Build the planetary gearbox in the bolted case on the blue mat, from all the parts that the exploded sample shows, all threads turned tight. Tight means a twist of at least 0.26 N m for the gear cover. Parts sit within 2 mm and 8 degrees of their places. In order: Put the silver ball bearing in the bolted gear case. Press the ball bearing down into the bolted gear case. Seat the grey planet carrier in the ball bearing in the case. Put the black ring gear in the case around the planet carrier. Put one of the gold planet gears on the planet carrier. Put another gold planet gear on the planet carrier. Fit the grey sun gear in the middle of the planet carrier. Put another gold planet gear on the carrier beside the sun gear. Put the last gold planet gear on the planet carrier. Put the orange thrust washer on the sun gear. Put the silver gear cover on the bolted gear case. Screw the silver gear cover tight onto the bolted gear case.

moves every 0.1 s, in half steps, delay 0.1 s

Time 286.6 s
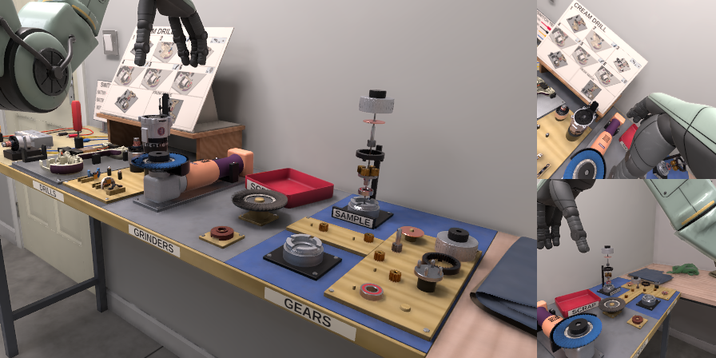C517 R447504470500600500551500586115t519487648i527625649m505626650r484626645e422507382

hold
R498500499
R497500495 B502500500
R495500491 B505500500
R493500489 B507500500
R493502487 B509500500
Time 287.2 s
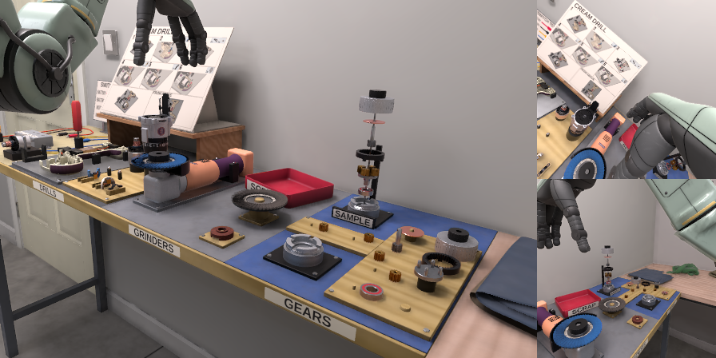C517 R447504470500600500551500586115t519487648i527625649m505626650r484626645e422508383

R489502481 B511500500
R486500479 B513500500
R486498476 B514500500
R486500476 B514500500
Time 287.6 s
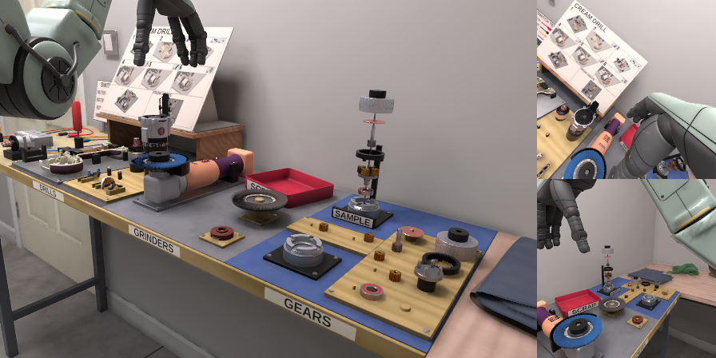C517 R447504470500600500551500586115t519487648i527625649m505626650r484626645e424510385

R486500476 B515500500
R485500475 B515500500
R485500475 B515500500
R485500475 B514500500
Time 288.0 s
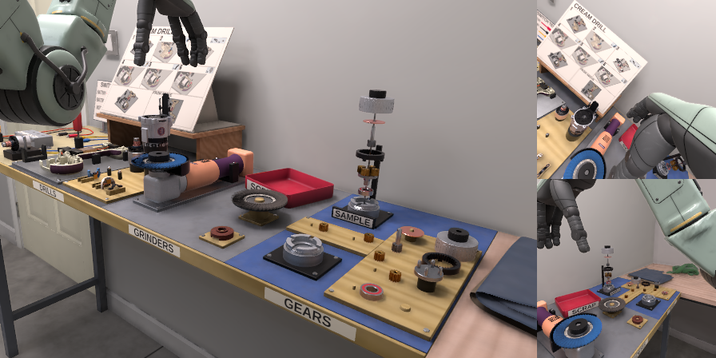C517 R447504470500600500551500586115t519487648i527625649m505626650r484626645e425513388

R486500476 B514500500
R486500479 B513500500
R489500481 B511500500
R493500484 B509500500
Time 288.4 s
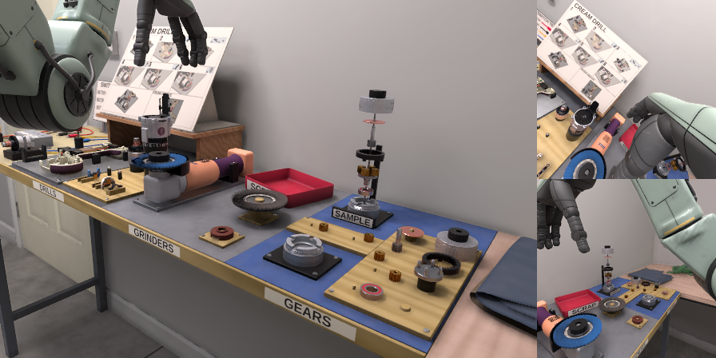C517 R447504470500600500551500586115t519487648i527625649m505626650r484626645e427515390

R493500487 B507500500
R495498491 B505500500
R497500495
hold
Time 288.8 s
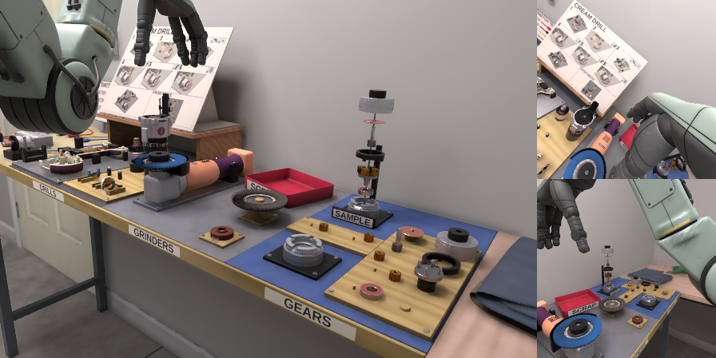C517 R447504470500600500551500586115t519487648i527625649m505626650r484626645e427515391

hold
hold
hold
hold
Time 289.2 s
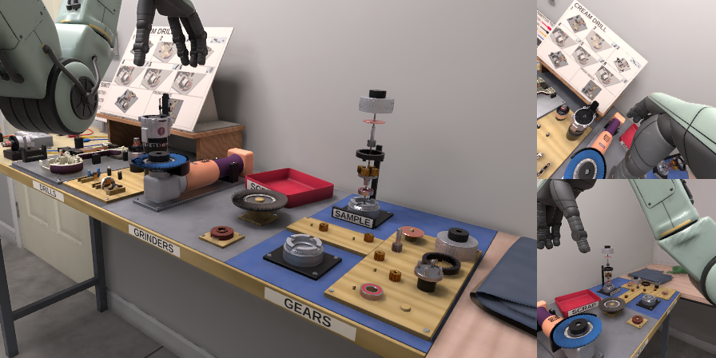C517 R447504470500600500551500586115t519487648i527625649m505626650r484626645e427515391

Rm500499500
Ri498500500m500486501r500492501
Ri495500500m501449484r500462497
Ri493500499m502432456r502428468
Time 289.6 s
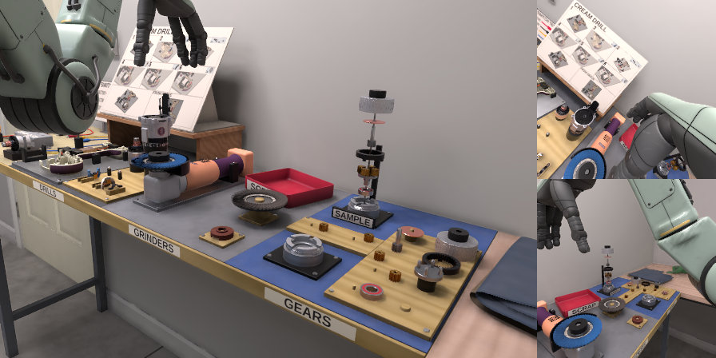C517 R447504470500600500551500586115t519487648i526625649m505617650r484621646e427515391

Rm502446447r502435444
Rm502476460r504464440
Rr502492463
Rm501498492
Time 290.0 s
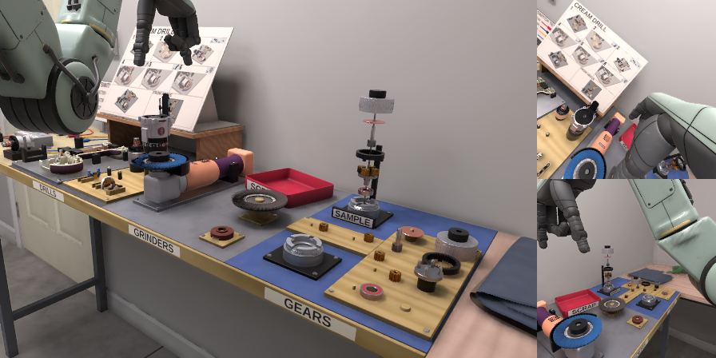C517 R447504470500600500551500586083t519487647i520625648m508553597r486549588e427515391

Rm500500494
hold
hold
hold
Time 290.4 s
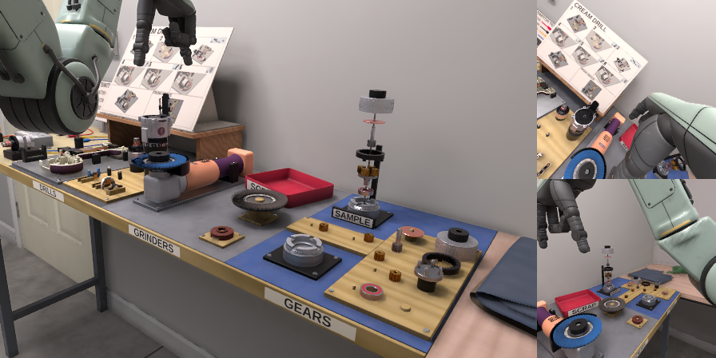C517 R447504470500600500551500586083t519487647i520625648m508552590r487549580e427515391

R513506487500508500500t500501501i499492502
R527516473500516500500t500505501i499489502
R540524457500524500500t500508501i500487501
R551530446500530500500t500511501i500488500
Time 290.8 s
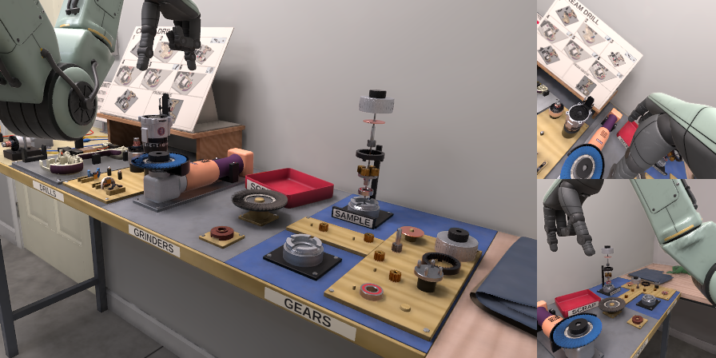C517 R453507464500600500561500580074t520491648i519614650m508552590r487549580e428518387

R558532441500534500500t500510501i500489500
R558532441500534500500t500507499i500489497
R558534441498534499500t500506498i500489491
R558536441498536499500t500507499i501490486
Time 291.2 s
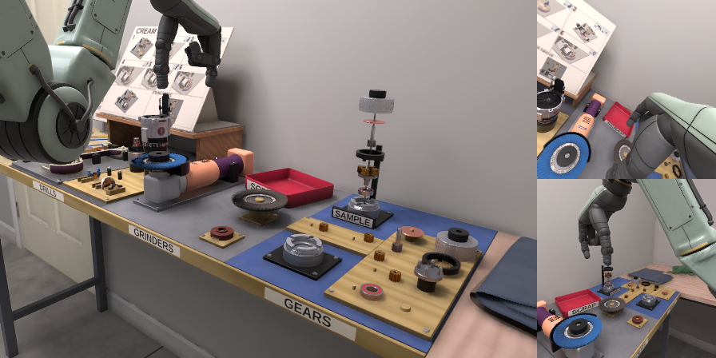C517 R465514451500600501579500561054t520502649i520598647m508552590r487549580e430523376

R558534441498536499500t500509500i502492486
R558532441498534499500t500509496i501497492
R558534441498534499500t500511488i501498494
R558534441498534499500t502512482
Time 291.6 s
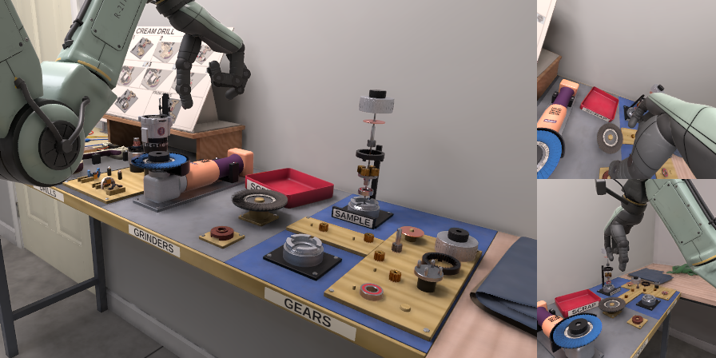C517 R478522438500600500593500538039t520514645i521591633m508552590r487549580e430527367

R558534441498534499500t501511491i501496497r500500499
R557534443498536499500t500511502i502489496m500500497r500500497
R558534441498536499500t499498501i500501500m500500501r500499500
R558532441500534500500t501498493i499503501m500500501r500500501
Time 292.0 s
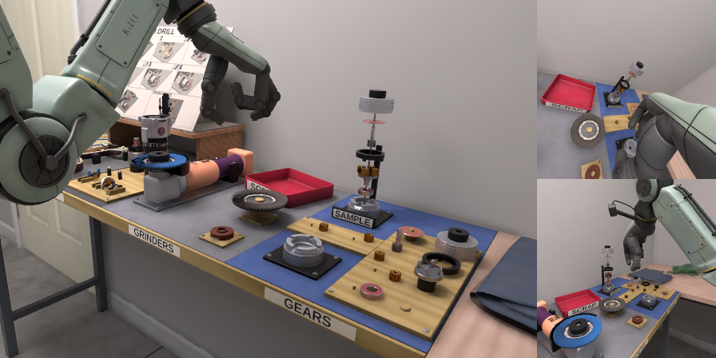C517 R491530425499600500599501512023t521526638i523583628m508552588r487548578e431529360

R558534441500534500500
R558534441498534499500t501499494
R557534443498534499500i500501500
R557534443500534497500
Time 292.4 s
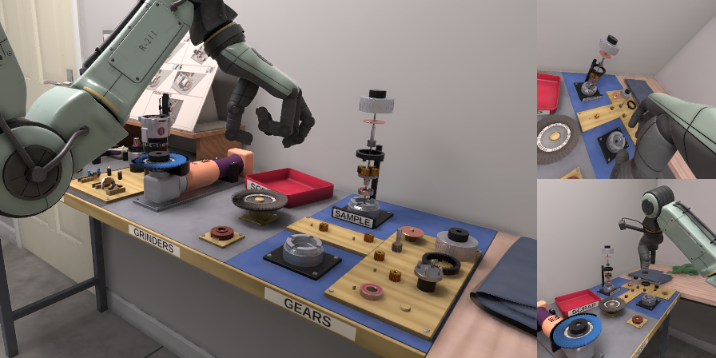C517 R504537412499600500599501485030t522522629i522590630m508552590r487549580e433530355

R558534441500534497500
R558532441498534499500
R555532444498534499500
R551530449498532499500
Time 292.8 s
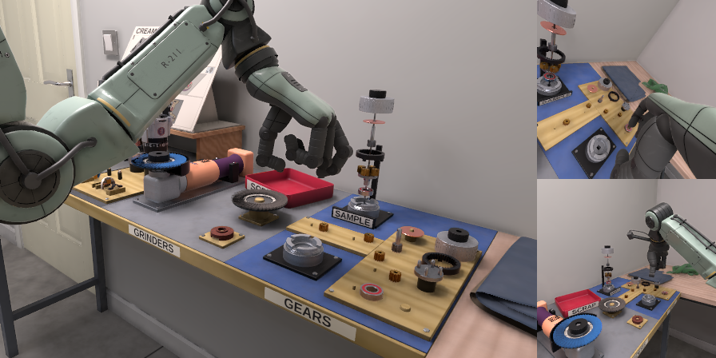C517 R517545399499600500592501460030t522522629i522590630m508552590r487549580e435530353

R540522460498524499500
R527514473498516499500
R513508487
R503502497
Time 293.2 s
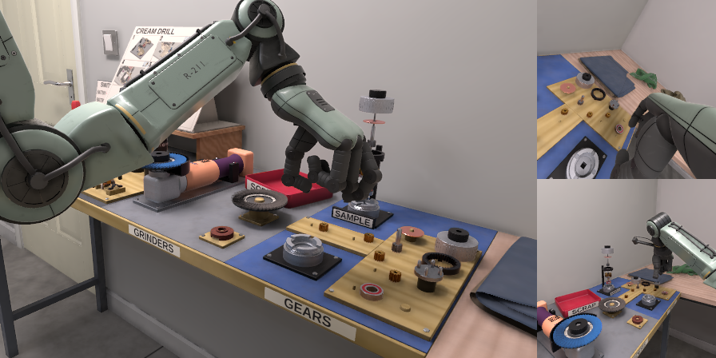C517 R523549392499600500585501448030t522522629i522590630m508552590r487549580e438529353

hold
hold
R500498500500502500500
hold
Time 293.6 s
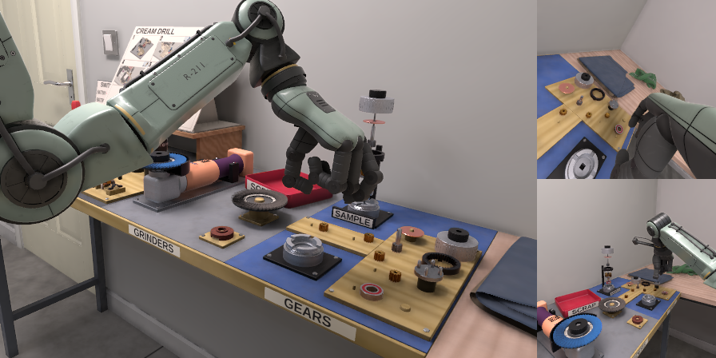C517 R523548392500600500585500448030t522522629i522590630m508552590r487549580e438529353

R500500500
hold
R501502498500498500500t500502500i500498500
R512506489500486500500t500501500i500499500
R524510476500474500500t500503500i500497499m500500499r500500499
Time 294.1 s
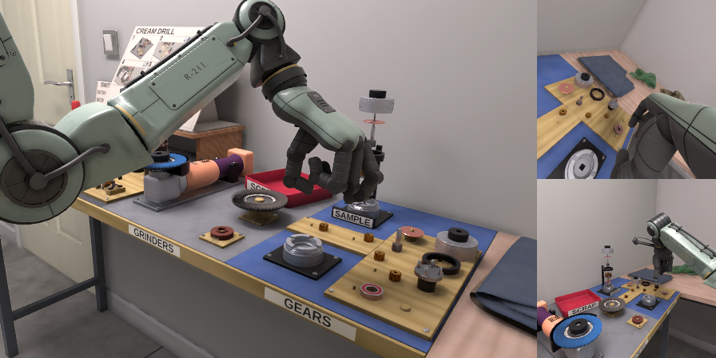C517 R524549391500600500587500451028t522524629i522589630m508552590r487549580e437529352

R532514470500468500500t500499500i500499500m500500499r500500499
R535518466501464498500t500503500i500497500m501500500r500499500
R535518466501464498500t500503499m500500499r500500499
R534518468501464498500t500501500i500499500m500500501r500500501
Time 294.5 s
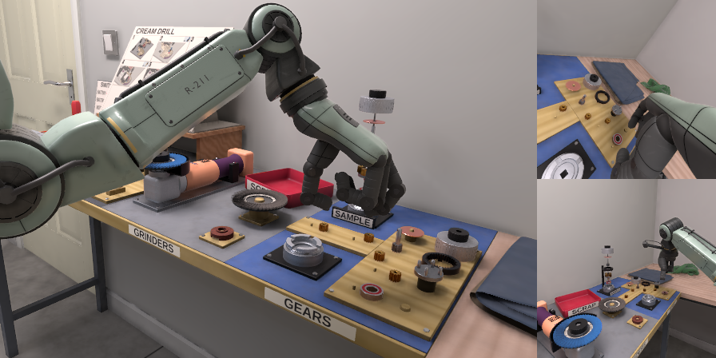C517 R532553384499600500597501476025t522526629i522586630m508552589r487548579e435531346

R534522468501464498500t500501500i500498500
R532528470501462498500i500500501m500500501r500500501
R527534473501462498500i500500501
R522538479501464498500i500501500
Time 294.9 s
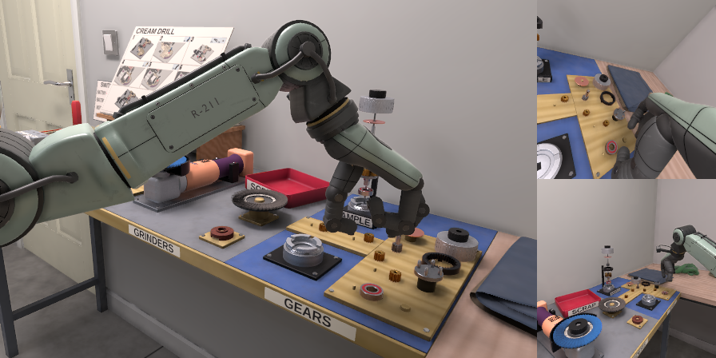C517 R539559377499600500600501504023t522527629i522586631m508552590r487548580e434531342

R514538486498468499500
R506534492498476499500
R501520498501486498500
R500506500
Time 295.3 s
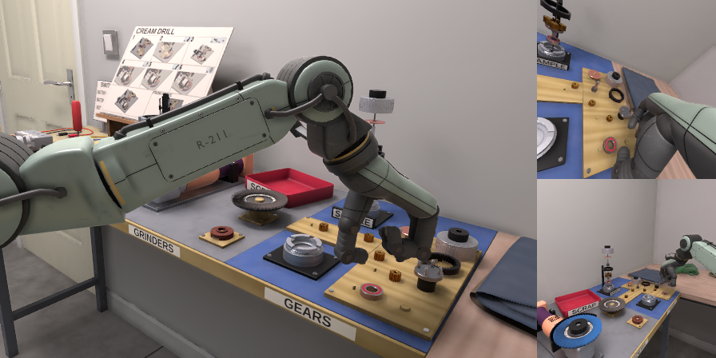C517 R541566375500600500597500523024t522527629i522586630m508552590r487548580e434531340

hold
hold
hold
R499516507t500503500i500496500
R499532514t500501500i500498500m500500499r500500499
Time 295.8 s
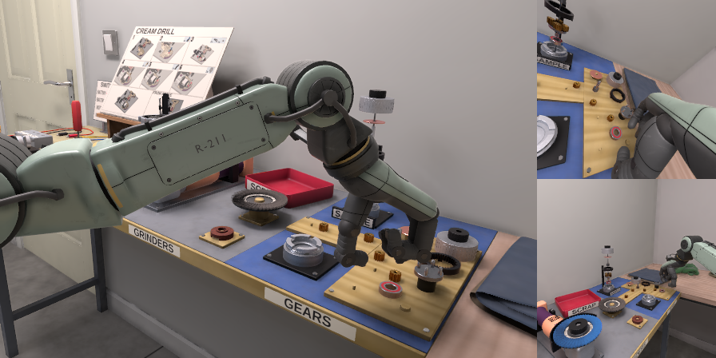C517 R541566376500600500597500523023t522527629i522586630m508552590r487548580e433531340

R500544513t501504499i501496499m500500497r500500497
R501548506t500502500i500498500m500500499r499500500
R500538500t500501500i500498500r500500501
R498524499t500503499i500495499m500500498r500500499
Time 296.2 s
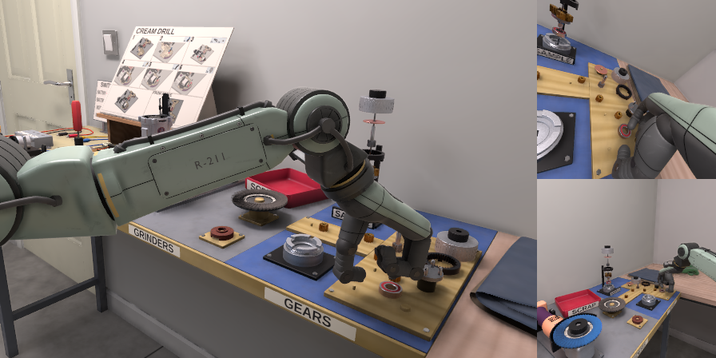C517 R541576378500600500597500523018t522530628i523582630m508552588r486548579e432532340

R500510500t500500501i500500501m500500501r500500501
Rt500500501i500501501
Rt500499501r500500501
Ri499503501
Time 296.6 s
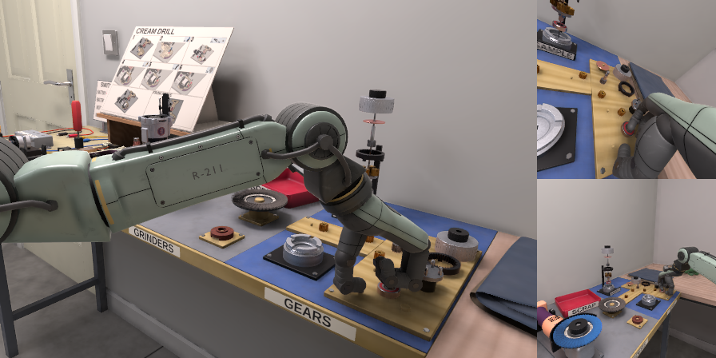C517 R541577378500600500597500523016t522531629i523580630m508552589r486548580e432532339

R500502500
Ri499503501
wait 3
Rt500503500i500498501
Rt500505500i501495501
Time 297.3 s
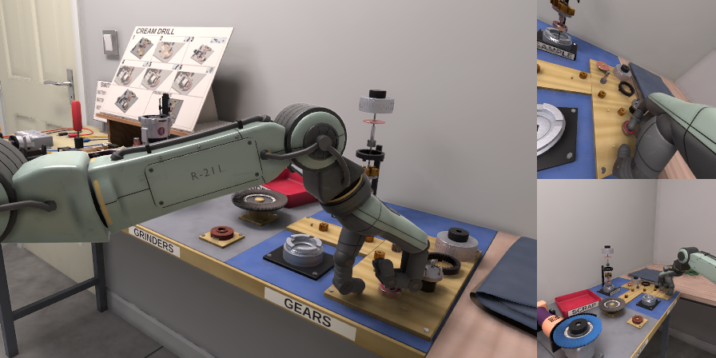C517 R541577378501600500597499523017t522531629i523582630m508552589r487548580e432532339

Ri501495500
Ri500501500
hold
Rt500501500
Rt500501500
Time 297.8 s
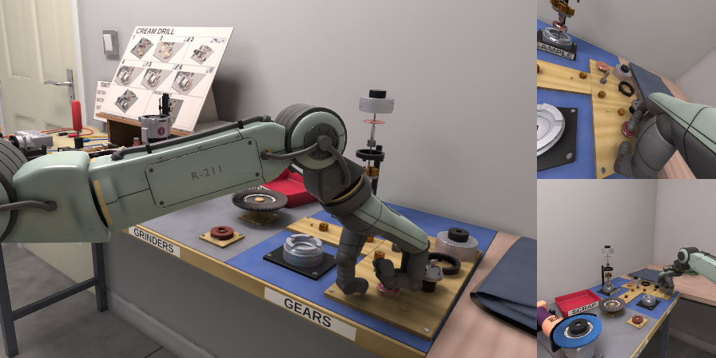C517 R541577378501600500597499523012t522536629i523581630m508552589r487548580e432532339

Rt500502500
Rt500502500
Rt500502500
hold
Rt500501500
hold
hold
Rt500501500
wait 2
Ri500501500
hold
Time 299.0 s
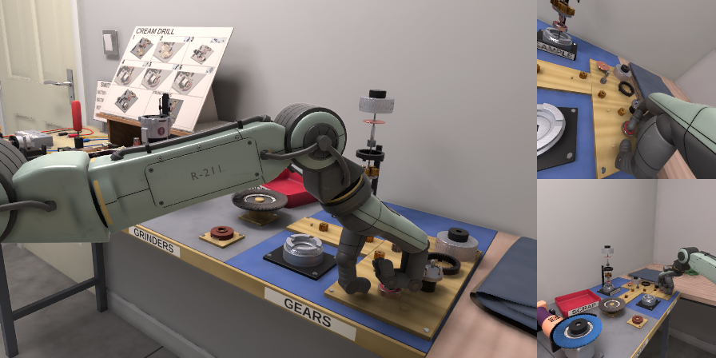C517 R541577378500600500597499523009t522539629i523581630m508552589r487548580e432532339

Rt500497499i500499500
Rt500499498i500496499m500500498r500500498
Rt500502498i500494499m500500496r500500496
Ri501495499
Rt500504499m500500496r500500496
Rt500502500m500500496r500500497
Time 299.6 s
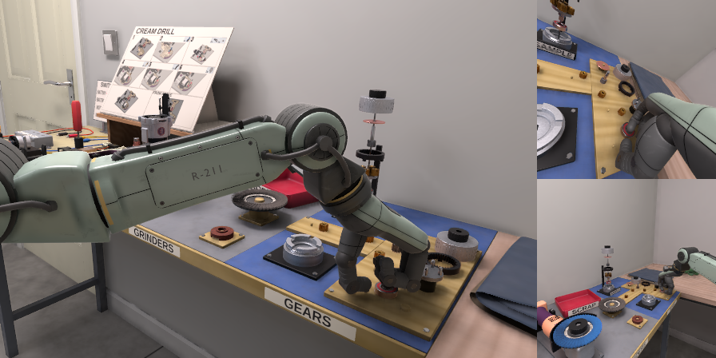C517 R541578378500600500597500523004t523541627i524576629m508552585r487548575e432532339

Ri500499500m500500496r500500497
Rt500502500i500498500m500500496r500501497
Rt500502499i500497500m500500496r500501497
Rt500503499m500500496r500501497
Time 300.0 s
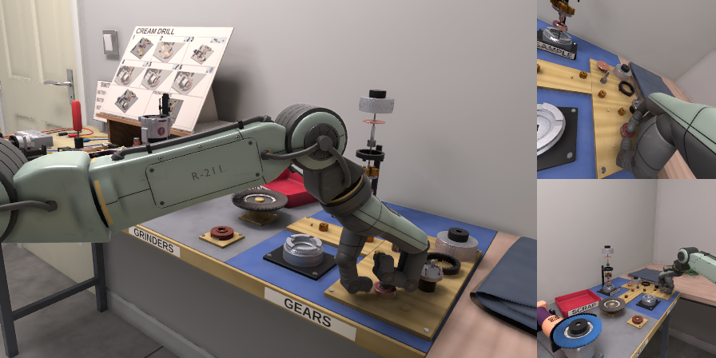C517 R541578378500600500597500523001t523543627i524574628m508553580r487549571e432532339

Rt500503499i500497500r500501497
Rt500503500m500501498
Ri500498500m500501498r500501498
Rt500502500i500498500m500501499r500502498
Rt500502500i500498500m500501499
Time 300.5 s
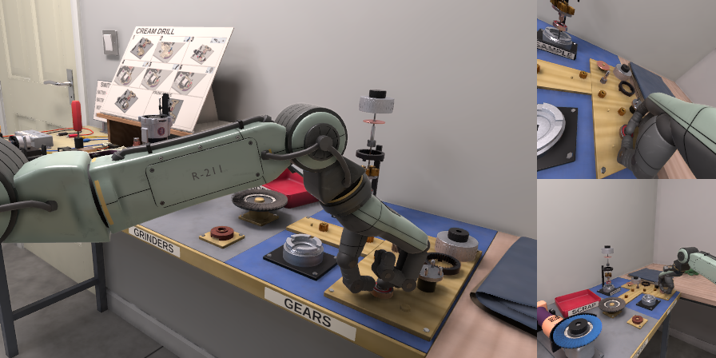C517 R541578378500600500597500523000t523547626i525570628m508554576r486552567e432532339

Rt500503500i500498500
Ri500498500
R500500500t500502500i500498500
R500494500
R499486502t500499501i500501501m500500501r500499501
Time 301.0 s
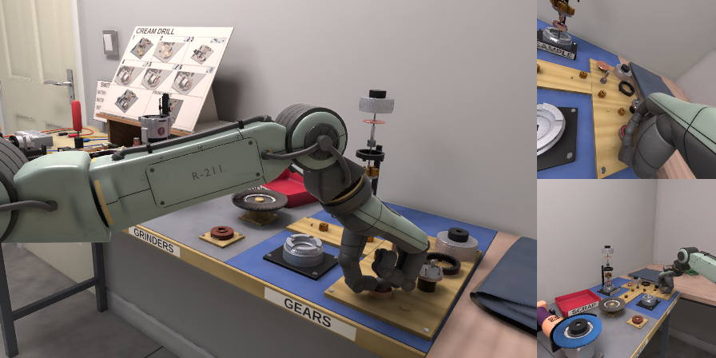C517 R541577378500600500597500523000t523550626i525568628m508554576r486552567e432532339

R497474503t500500501i500500501m500499502r500499502
R491466511t499497502i499502502m500499506r500498505
R487472516t500501502i500498502m500498513r500497512
Ri500497501m500499512
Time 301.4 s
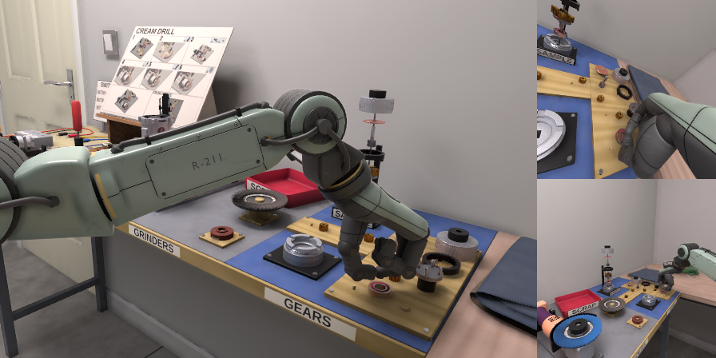C517 R540571379500600500597500523000t522548628i524569630m508553579r487550570e432532340

Ri501495500
R500500500t500500499i500499499
Rt500503498i500497498m500500499r500500499
R500500500500502500500t500502499i500498499m500500498r500500497
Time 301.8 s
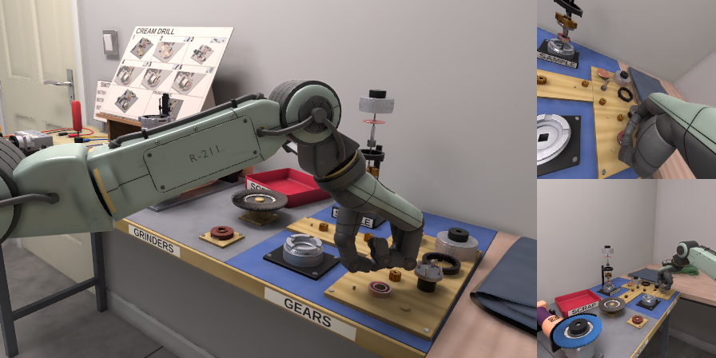C517 R539571380500600500597500523000t522549629i525566631m508552590r487548580e432532340

R500496500500514500500t500497500i500502500r500500498
R500490500500526500500t500486501i499512500m500501500r500500501
R500488500500532500500t500481500i498519500m500500502
R501488498500534500500t500481500i498517500r500500502
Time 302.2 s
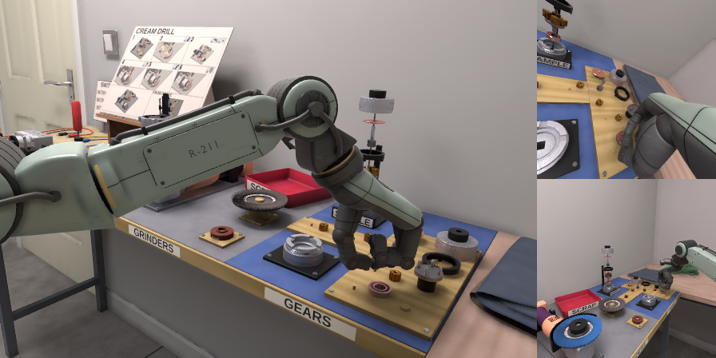C517 R539570380500600500600500510001t522542629i524572630m508553588r487548578e432532341

R501488498500534500500t500488500
R501490498500534500500
R503490497499534502500
R505490497497534500500
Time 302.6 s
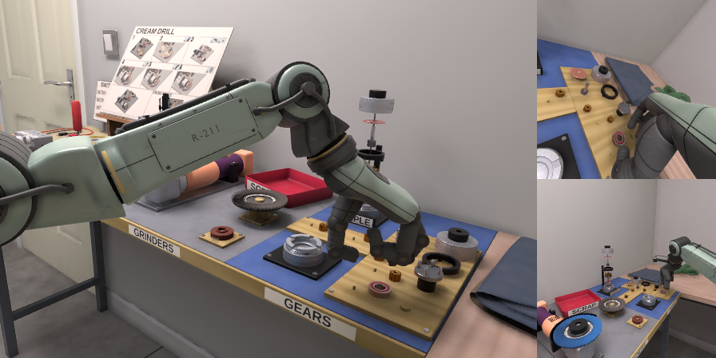C517 R539567379500600501599500483023t522527629i523586630m508552590r487548580e435531343

R507492495500532500500
R506496492500532500500
R508496491499534502500
R506498492499532502500
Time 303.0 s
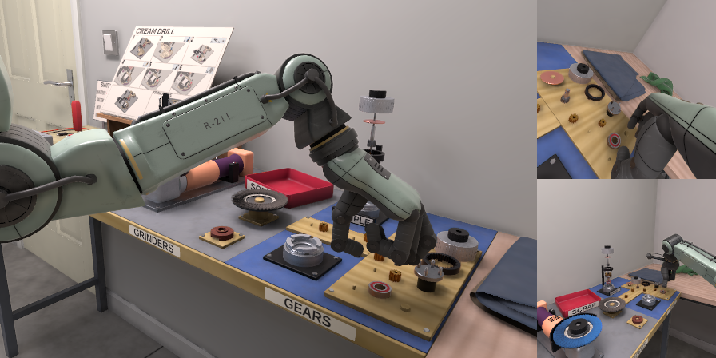C517 R541566378500600500591500458023t522527629i523586630m508552590r487548580e439530347

R504500495500520500500
hold
hold
R500498500
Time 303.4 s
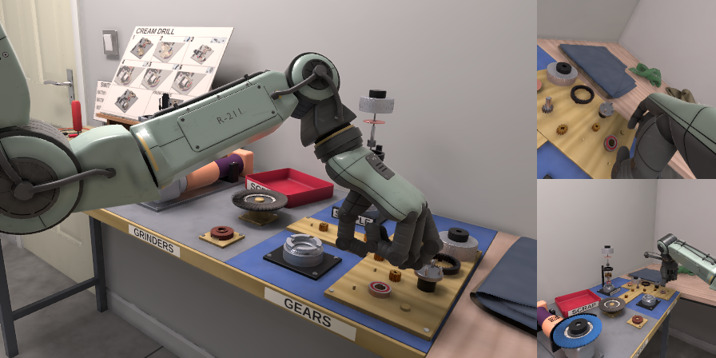C517 R542566377500600500585500447023t522527629i523586630m508552590r487548580e441529348

hold
hold
R507516508t500502500i500499500
R510530513t500501500
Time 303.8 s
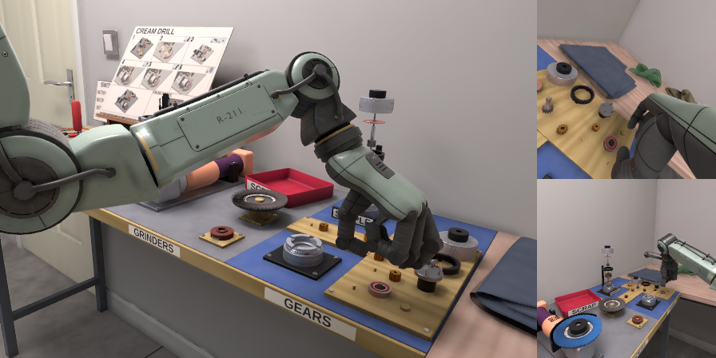C517 R542566377500600500585500448023t522527629i523586630m508552590r487548580e441529348

R508542509t500503499i500497499m500500498r500500499
R503548505t500501500i500499500m500501500r500500501
R500540500500500500500i500499500r500500501
R500524500t500503499i500496499m500500499r500500498
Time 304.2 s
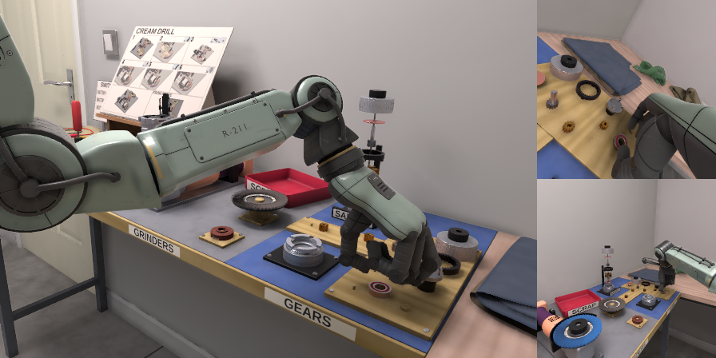C517 R543575379500600500585500448020t522529629i523584630m508553589r487548580e441529348

R500510500t500501500i500498500m500499500r500500499
Rt500502499i500497499m500499499
Rt500499501i500501501m500500501r500500501
Rt500500501r500500501
Ri500499501
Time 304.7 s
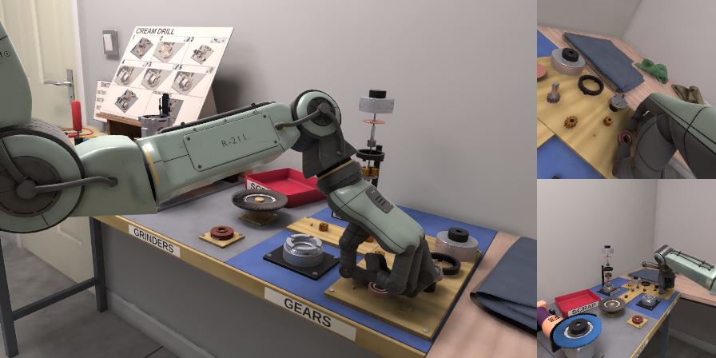C517 R543578379500600500585500448018t522531629i523582630m508552589r487548579e441529348

Rt500504500i501495500
Rt500505500
Ri501495500
Rt500499499i500499500
R500502500t500501498i500497498m500500499r500500499
